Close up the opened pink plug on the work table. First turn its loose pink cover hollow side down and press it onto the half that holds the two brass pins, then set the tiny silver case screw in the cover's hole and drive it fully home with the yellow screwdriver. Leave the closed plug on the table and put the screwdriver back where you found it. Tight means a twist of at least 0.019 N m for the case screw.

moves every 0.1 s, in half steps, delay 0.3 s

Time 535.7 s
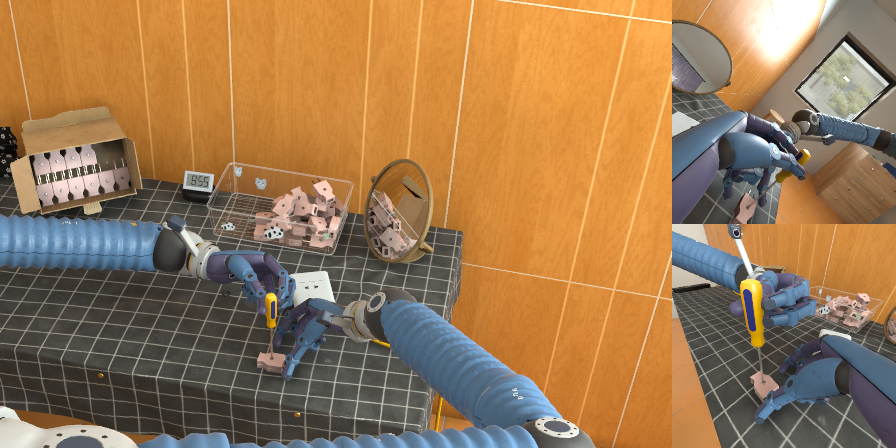C539 R491827565438577483474500596037t515504644i515578642m506535580r491531570e570743444 L485798565539501408408503461013t517473645i524445642m507445642r491471561e332769563

L496500498
hold
L496500498502498501500
L495500497502488501500
L491500496500478500500
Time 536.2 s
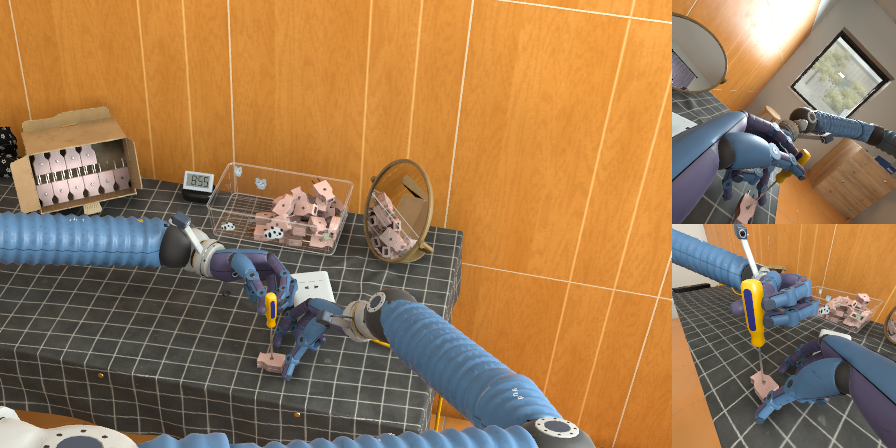C539 R491827565438577483474500596037t515504644i515578642m506535580r491531570e570743444 L485798565536501407407503464013t517473645i524445642m507445642r491471561e334768563

L490498493500472500500
L493498492500474500500
L498498495500482500500
L501496498
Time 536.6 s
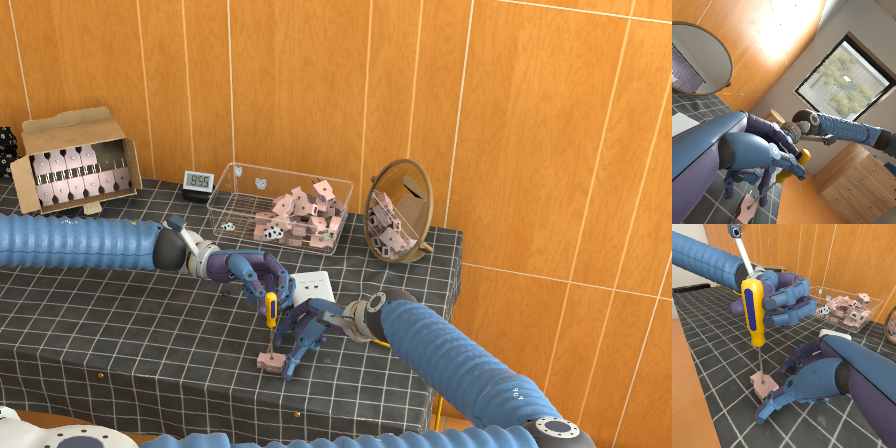C539 R491827565438577483474500596037t515504644i515578642m506535580r491531570e570743444 L485798565543502410410503457013t517473645i524445642m507445642r491471561e329769562

L502494496
L499490497
L499486497
L498484499500496500500
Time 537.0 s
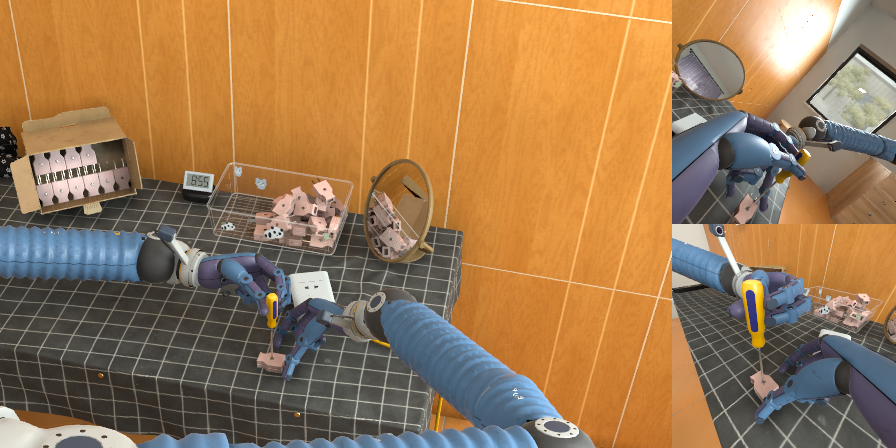C539 R491827565438577483474500596037t515504644i515578642m506535580r491531570e570743444 L485798565555502416416503445013t517473645i524445642m507446642r491471561e322773561

L494490495500478500500
L488494492501460498500
L485498489501448498500
L486496487500442500500
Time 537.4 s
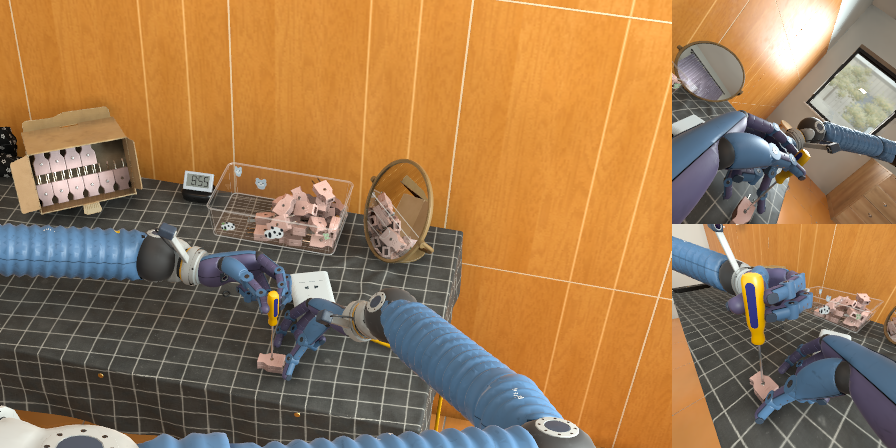C539 R491827565438577483474500596037t515504644i515578642m506535580r491531570e570743444 L485796565556502417417503444013t517473645i524445642m507446642r491471561e322772562

R498496499 L490498484498442499500
L490498484498444499500
L492500483501444498500e510644385
L494498484501438498500e531636378
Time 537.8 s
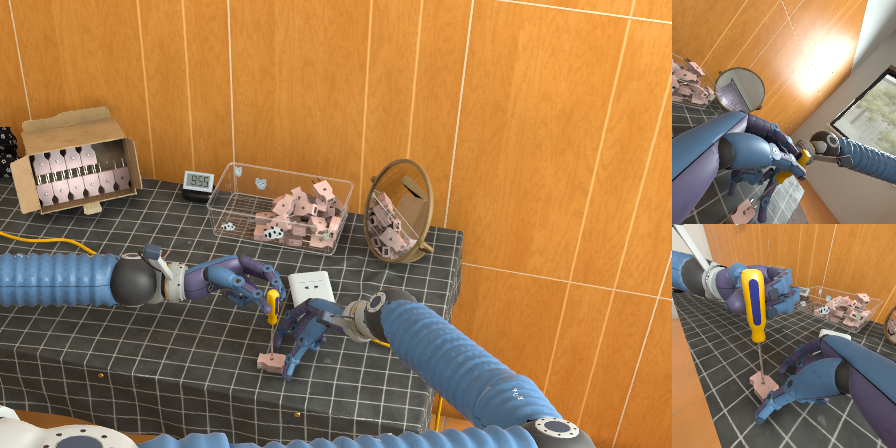C539 R491827565438577483474500596037t515504644i515578642m506535580r491531570e570743444 L485796564580502440440503420013t517473645i524445642m507446642r491471561e309787553

L497496483499434497500e556636363
L498496481499430497500e585634343
L499498479499426497500e612624327
L500496480501426498500e622592348
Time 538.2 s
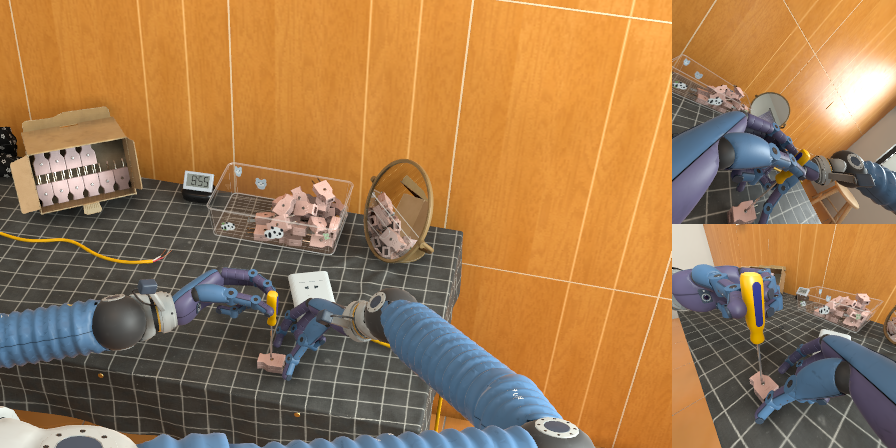C539 R491827565438577483474500596037t515504644i515578642m506535580r491531570e570743444 L484796563597503477477504403013t517473645i524445642m507446642r491471561e308814532

L503496484502432496500e617556383
L503496488502450496500e593530420
L502498492499474497500e553514457
L502500496
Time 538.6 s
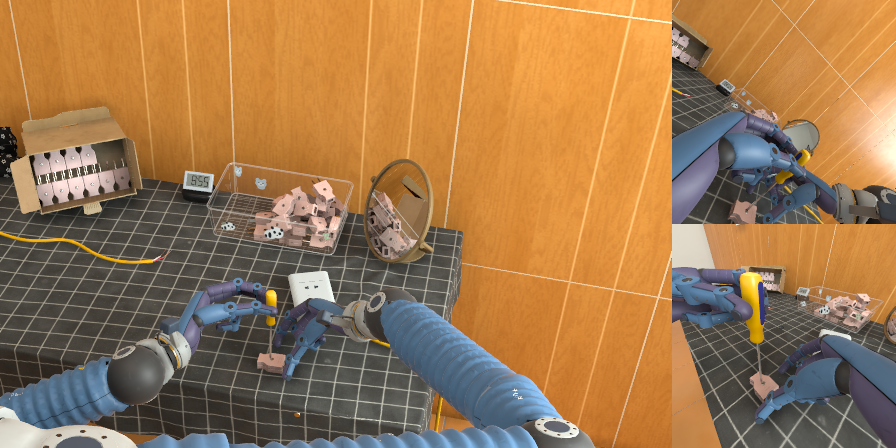C539 R491827565438577483474500596037t515504644i515578642m506535580r491531570e569743444 L483797563596502527527504404013t517473645i524445642m507446642r491471561e327838501

L501500498
R498496499 L499500497
hold
hold
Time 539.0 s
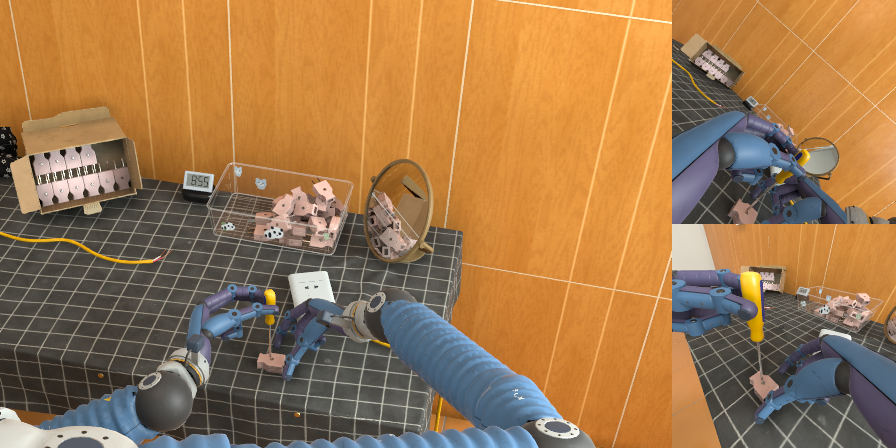C539 R491827565438577483474500596037t515504644i515578642m506535580r491531570e569743444 L483797563588501548548503412013t517473645i524445642m507446642r491471561e338842491

hold
hold
L498496499
hold
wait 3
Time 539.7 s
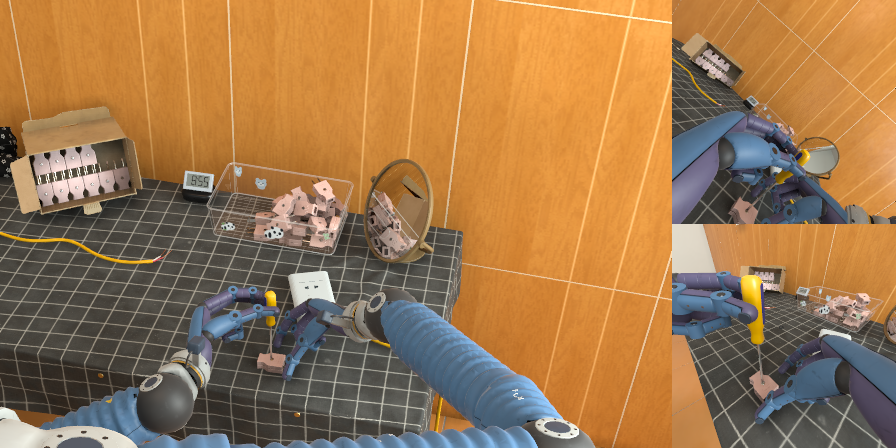C539 R491827565438577483474500596037t515504644i515578642m506535580r491531570e569743444 L483797562588501548548503412013t517473645i524445642m507446642r491471561e338842490

L501498498
hold
L499500497
L498500499
L498500499
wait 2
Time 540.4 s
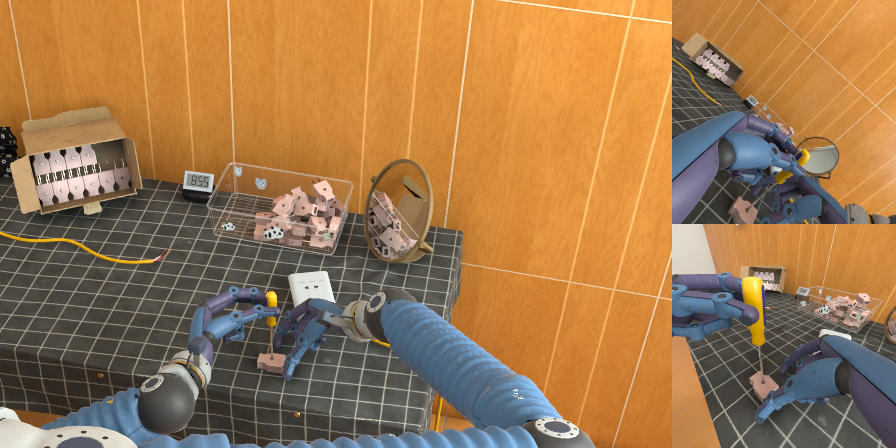C539 R491827565438577483474500596037t515504644i515578642m506535580r491531570e569743444 L484798562588501548548503412013t517473645i524445642m507446642r491471561e338842490

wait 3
L497500501500510500500
L496502505500520500500
L493502506500526500500e451482548
L493500506500528500500e449478553
